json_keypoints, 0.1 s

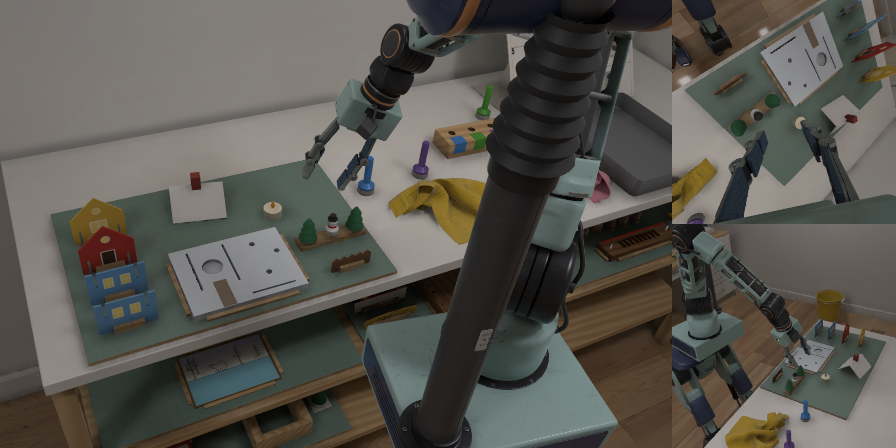R 470 120 155, 13 36 -92, 14 91 38, 60. Base. Camera -451 427 884, 71 -26 -66, -27 -96 8
{"arm": {"points": [453.6, 76.5, 266.1, 464.0, 83.2, 140.1, 475.2, 156.6, 170.5]}, "base": [0.0, 0.0, 0.000]}

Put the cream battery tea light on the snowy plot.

{"arm": {"points": [456.8, 97.0, 256.5, 477.4, 96.1, 131.6, 477.1, 172.7, 157.1]}, "base": [-0.1, 0.1, 0.000]}
